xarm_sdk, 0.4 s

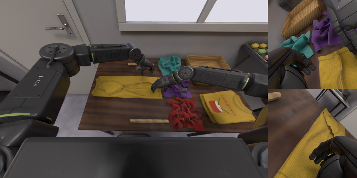R 419 -161 806, 0 3 -100, 5 100 3, 50, tips 12 8 104, 18 70 105, 3 71 105, -10 71 102, -23 73 92. L 536 -88 853, 0 1 -100, -30 96 1, 50, tips 12 -8 105, 18 -71 105, 4 -71 105, -11 -71 102, -23 -73 92. Base. Head 0 58. Camera 123 -1 1311, 53 0 -85, 0 -100 0
right.set_servo_cartesian([419.4, -160.9, 806.0, 178.1, 0.0, 176.9])
right.set_gripper_position(522)
right.move_thumb(12.1, 8.4, 104.3)
right.move_index(17.6, 70.2, 105.3)
right.move_middle(3.5, 70.8, 105.0)
right.move_ring(-10.2, 71.0, 101.8)
right.move_little(-23.4, 72.9, 92.0)
left.set_servo_cartesian([536.2, -88.2, 853.2, 179.6, -0.1, -162.8])
left.set_gripper_position(527)
left.move_thumb(12.4, -8.1, 104.5)
left.move_index(17.8, -70.6, 105.3)
left.move_middle(3.5, -70.7, 105.1)
left.move_ring(-10.8, -71.0, 102.4)
left.move_little(-23.0, -72.8, 91.8)
base.move(0.0, 0.0, 0.0)
head.move(0.1, 57.9)

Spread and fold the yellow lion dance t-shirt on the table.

right.set_servo_cartesian([419.4, -160.0, 803.1, 178.1, 0.0, 177.0])
right.set_gripper_position(523)
right.move_thumb(12.2, 8.1, 104.3)
right.move_index(17.6, 70.4, 105.3)
right.move_middle(3.5, 71.0, 105.0)
right.move_ring(-10.2, 71.2, 101.8)
right.move_little(-23.3, 72.8, 92.0)
left.set_servo_cartesian([538.9, -142.7, 820.6, 181.6, 0.1, -174.5])
left.set_gripper_position(525)
left.move_thumb(12.5, -7.9, 104.5)
left.move_index(17.8, -70.8, 105.3)
left.move_middle(3.6, -70.9, 105.1)
left.move_ring(-10.8, -71.2, 102.4)
left.move_little(-22.9, -72.2, 91.8)
base.move(0.2, 0.0, 0.0)
head.move(0.2, 57.8)
